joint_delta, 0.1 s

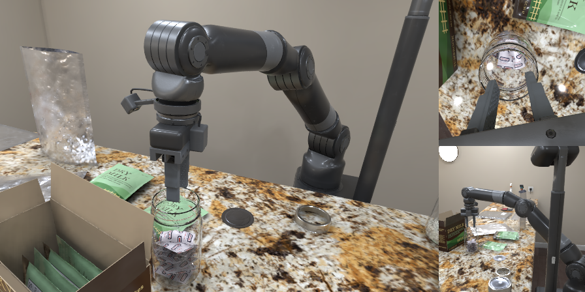R joints -61 46 18 43 -13 93 65, 326 668 192, 0 0 -100, 13 -99 0, 36. Camera 140 1046 453, 27 -88 -40, -95 -32 6

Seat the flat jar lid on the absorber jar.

R524425506610514466504530
